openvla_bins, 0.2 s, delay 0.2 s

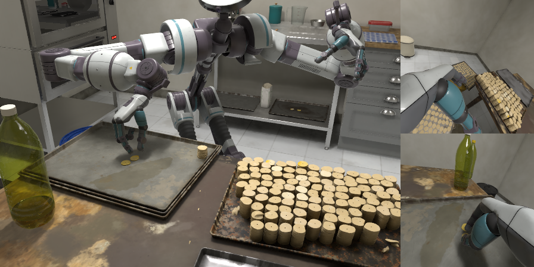R -213 43 1202, 17 97 16, -86 22 -46, 4, tips 21 41 154, 24 75 155, 9 55 93. L 484 -233 1303, -59 77 -24, -78 -47 41, 119, tips 21 13 152, 30 -130 154, 6 -130 154. Camera 633, 0 -89 -45

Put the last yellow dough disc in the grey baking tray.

150 124 122 122 121 124 9 128 128 128 128 128 128 128 128 128 128 128 128 128 128 128 255 128 128 128 128 128 128 128 128 128
